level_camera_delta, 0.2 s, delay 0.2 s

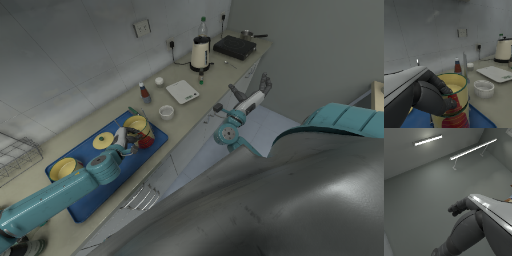R 204 296 407, 2 -6 100, 92 -39 -4, 96, tips 15 -12 123, 21 106 124, 4 106 125. L -240 499 302, 37 77 53, 60 24 -77, 0, tips 16 -42 124, 21 -53 126, 5 -53 125. Base. Head -34 56. Camera 1498, 0 83 56, 100 0 0

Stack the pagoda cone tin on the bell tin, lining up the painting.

L500509500500500500500t500501500i500499500m500500500 B500500500
